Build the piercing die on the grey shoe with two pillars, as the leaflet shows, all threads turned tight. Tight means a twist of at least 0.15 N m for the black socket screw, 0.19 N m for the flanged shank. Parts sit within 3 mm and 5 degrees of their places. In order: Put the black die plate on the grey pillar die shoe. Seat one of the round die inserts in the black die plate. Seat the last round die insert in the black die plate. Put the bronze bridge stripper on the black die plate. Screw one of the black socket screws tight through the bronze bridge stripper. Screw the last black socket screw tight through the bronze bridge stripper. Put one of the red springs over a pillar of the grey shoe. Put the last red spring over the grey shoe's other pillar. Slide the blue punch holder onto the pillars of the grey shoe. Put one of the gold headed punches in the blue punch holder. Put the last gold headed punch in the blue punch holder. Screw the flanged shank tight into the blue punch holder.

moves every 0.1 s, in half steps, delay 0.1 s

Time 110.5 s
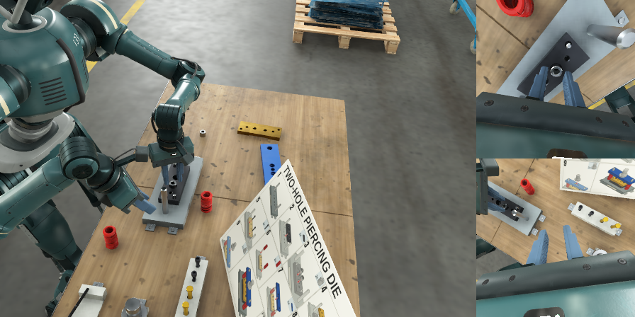C542 R464680412546584529554500416026e378676382 L469718469499600500407499462027e474679542

L500502500499500498486
L499506498
L499508498e503492501
L499510498e506486503
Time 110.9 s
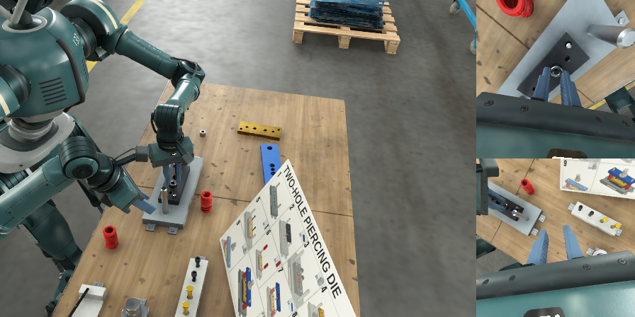C542 R464680412546584529554500416026e378676381 L469718469500600500407500462013e474679542

L500512500e506488503
L501516502
L501520502
L501524502
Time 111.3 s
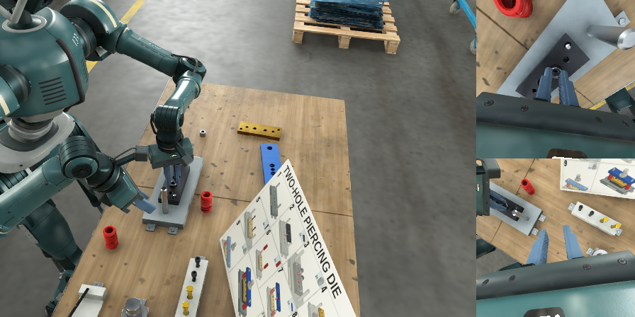C542 R464680412546584529554500416026e378676382 L469719469500600499407500463013e476676543

L500528500
L500534500
L500538500
L500540500
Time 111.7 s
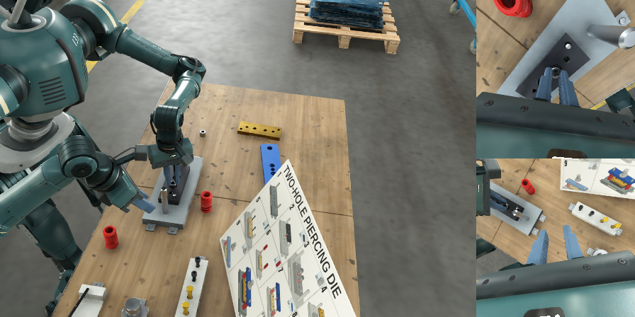C542 R463680413546584529554500416026e378676382 L469719469501600499407500463013e475677543

L500540500
hold
hold
hold
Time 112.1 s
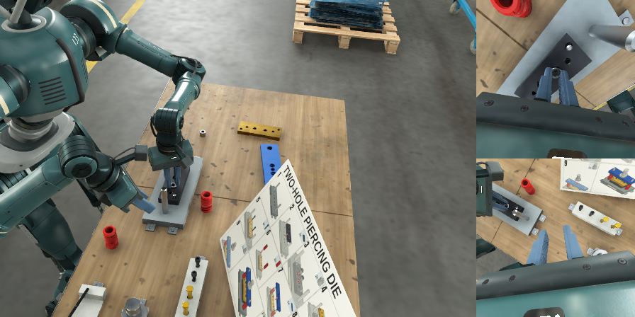C542 R463680413546584529554500416026e378676382 L469721469501600499407501463013e475677543

L500532500
L500536500
L500538500
L500538500
L500538500
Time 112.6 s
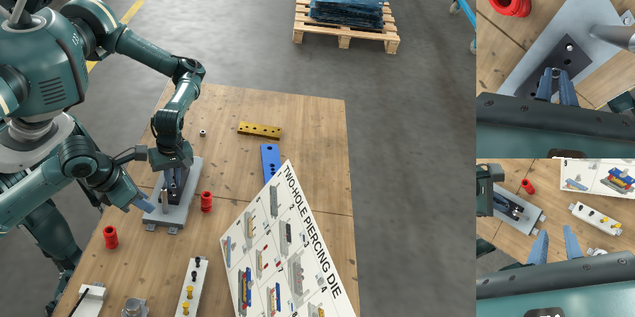C542 R463680412546584529554500416026e378676382 L469722469501600499407500463013e475678543

hold
hold
L501494502500500500521
L502450508496500498500e514468513
L508416530491500496500e525444541
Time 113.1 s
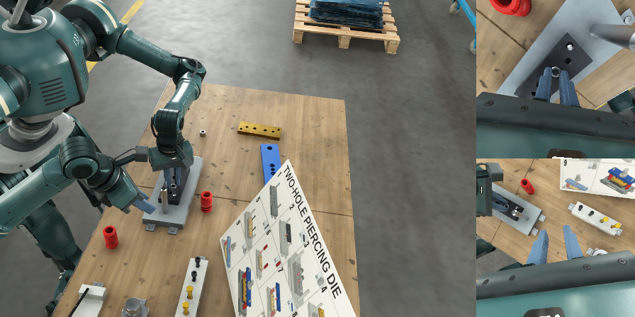C542 R464681412546584529554500416026e378676381 L470720469501600499407500463019e475678543

L510414559490500494500e528436569
L514432582488500495500e521446601
L519448598485500495500
L519464606483500494500
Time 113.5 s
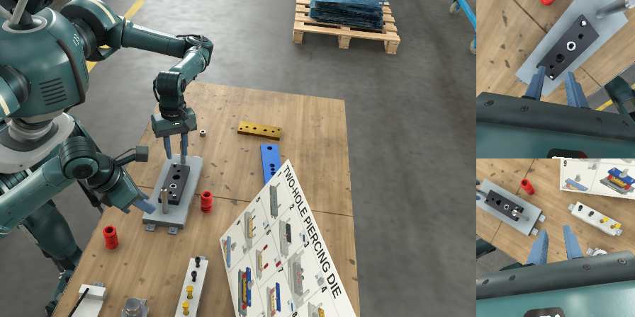C542 R464680412546584529554500416026e378676381 L472703483505599490407501463034e481665558

L519476611483500494500
L522486612483500494500
L522496612483500494500
L522506612483500494500
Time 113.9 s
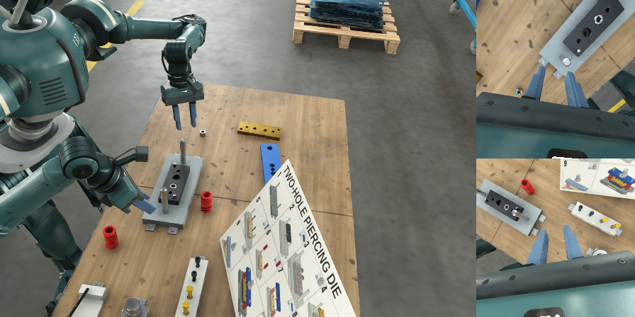C542 R464680412546584529554500416026e378676382 L477698508511596476407501462034e474663590

L524514611483500494500
L525526608484500496500
L523538602485500495500
L523556581488500495500
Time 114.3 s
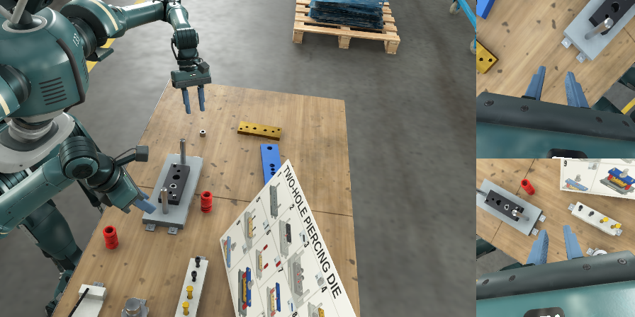C542 R464680412546584529554500416026e378676382 L482702532515592463407500462034e451657620

L520568555491500496500
L515564526494500497500
L507548505
L502528496
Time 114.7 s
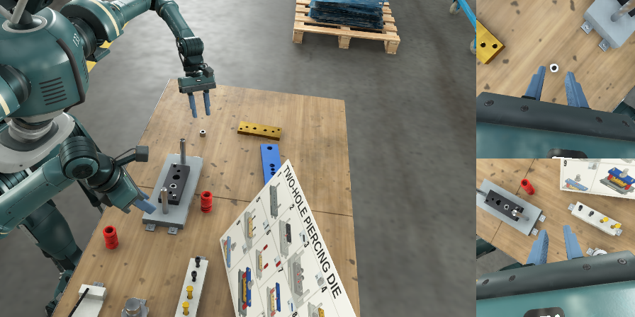C542 R464680412546584529554500416026e378676381 L486715542518589457407501463034e438651629

hold
hold
hold
L502516492
L504534486
